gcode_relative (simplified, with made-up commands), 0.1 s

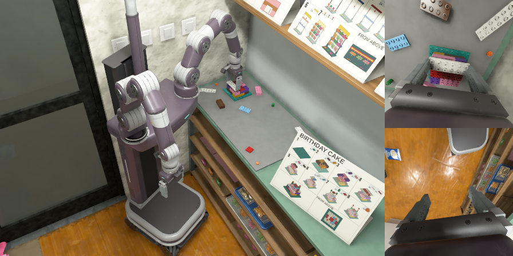R 326 -253 965, 0 0 -100, 0 100 0, 94. L 107 562 908, 0 0 -100, -92 40 0, 88. Base. Camera 977 -924 2231, -44 56 -70, 79 61 -2

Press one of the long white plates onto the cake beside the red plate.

T2 G91 G1 X0.3 Y0.2 Z-1.5 A0.0 B0.0 C0.0 S76.9
